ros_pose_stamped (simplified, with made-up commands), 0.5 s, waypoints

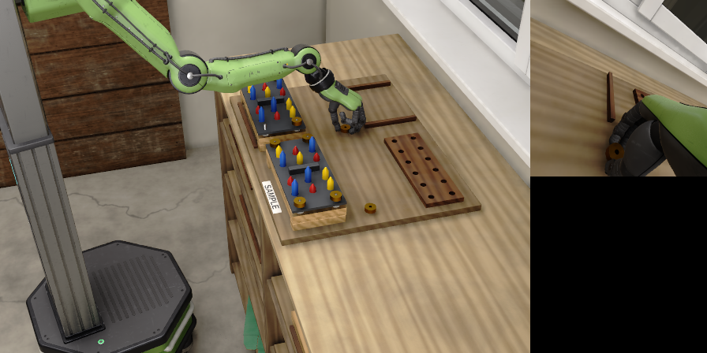R 628 -404 33, 0 0 -100, 80 -61 0, 20, tips 15 28 125, 24 62 126, 7 63 126, -10 40 66. Base. Camera -204 -1736 1060, 33 73 -60, 90 -43 -4
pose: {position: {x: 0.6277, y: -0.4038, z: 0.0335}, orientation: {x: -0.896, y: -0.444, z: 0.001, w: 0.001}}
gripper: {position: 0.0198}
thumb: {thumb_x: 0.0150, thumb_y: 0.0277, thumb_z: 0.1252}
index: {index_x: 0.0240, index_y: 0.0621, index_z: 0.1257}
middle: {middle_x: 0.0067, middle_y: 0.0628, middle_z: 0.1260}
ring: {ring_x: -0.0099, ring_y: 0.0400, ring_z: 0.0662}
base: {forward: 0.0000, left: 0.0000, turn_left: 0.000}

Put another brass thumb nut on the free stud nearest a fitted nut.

pose: {position: {x: 0.6240, y: -0.3968, z: 0.0675}, orientation: {x: -0.899, y: -0.439, z: 0.001, w: 0.001}}
gripper: {position: 0.0039}
thumb: {thumb_x: 0.0160, thumb_y: 0.0368, thumb_z: 0.1222}
index: {index_x: 0.0230, index_y: 0.0582, index_z: 0.1243}
middle: {middle_x: 0.0061, middle_y: 0.0596, middle_z: 0.1244}
ring: {ring_x: -0.0099, ring_y: 0.0400, ring_z: 0.0619}
